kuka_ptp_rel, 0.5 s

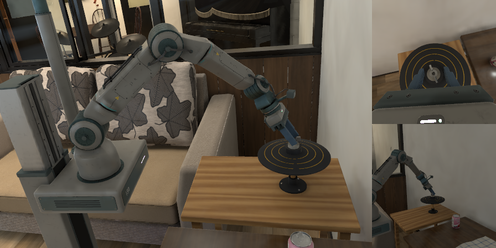R joints -9 44 12 88 -58 29 -104, 733 139 946, 55 -14 -83, -24 -97 0, 50. Torso joints 536. Base. Camera 570 -911 1519, -18 89 -42, 98 14 -12

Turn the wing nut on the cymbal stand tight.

PTP_REL {A1 9.17, A2 7.87, A3 14.50, A4 -16.37, A5 17.41, A6 21.81, A7 -23.77}
